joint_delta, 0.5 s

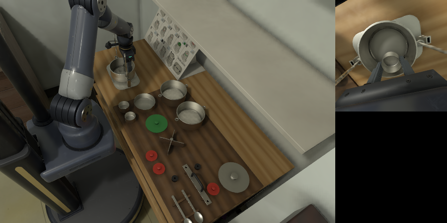R joints -42 44 88 1 47 47, 402 316 57, 0 1 -100, 9 100 1, 49. Torso joints 453. Base. Camera 69 -564 907, 35 48 -80, 86 -51 7

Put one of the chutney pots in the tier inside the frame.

R500522504501473499490 B500500500
